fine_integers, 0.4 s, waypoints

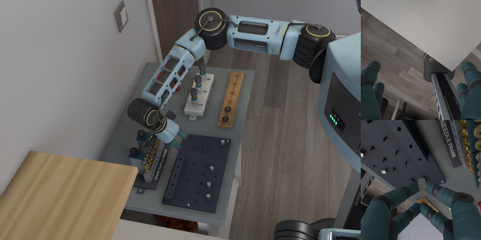R 452 -336 119, -40 -17 -90, 42 -91 -1, 3, tips 18 -8 130, 19 11 131, -19 4 130, -19 -6 130. L 443 260 285, 0 0 -100, 0 -100 0, 112, tips 19 66 131, 19 -66 131, -19 -66 131, -19 66 131. Base. Camera 628 460 1072, -16 -66 -73, -93 35 -11
45195,-33553,11897,29116,6424,-6766,343,1800,-819,13016,1857,1144,13110,-1857,372,12996,-1857,-565,12982,44278,26019,28498,-31415,-14,24,11170,1857,6610,13104,1857,-6608,13104,-1857,-6608,13104,-1857,6613,13102,0,0,0

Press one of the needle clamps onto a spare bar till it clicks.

52815,-37351,13812,25649,13035,-6024,0,1818,1684,11500,1857,-2741,10314,-1857,-2934,10269,-1857,2777,10372,44259,26029,28508,-31425,-22,14,11170,1857,6610,13105,1857,-6608,13104,-1857,-6608,13104,-1857,6613,13102,-7,4,-1
